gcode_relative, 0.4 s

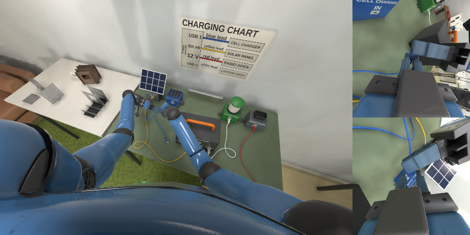R 600 173 128, 64 39 -66, 27 70 67, 28. L 581 198 111, -1 -86 -51, -64 -39 67, 11. Base. Camera 99 12 829, 53 9 -84, 17 -99 0

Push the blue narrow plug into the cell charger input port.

T1 G91 G1 X-6.2 Y-3.5 Z5.4
T2 G91 G1 X0.0 Y0.0 Z0.0 A0.0 B0.0 C0.0 S0.5
